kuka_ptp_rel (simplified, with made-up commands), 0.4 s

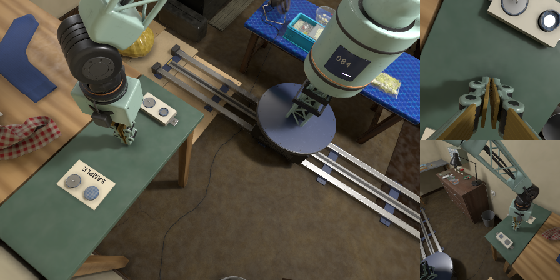R joints 28 58 78 0 44 -48, 853 -440 29, 0 0 -100, -34 94 0, 3. Torso joints 147. Camera 1026 -123 712, -41 -15 -90, -56 82 11

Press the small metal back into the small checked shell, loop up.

PTP_REL {A1 0.20, A2 -3.32, A3 2.11, A4 0.01, A5 1.21, A6 -0.21}
GRIP(0.2)
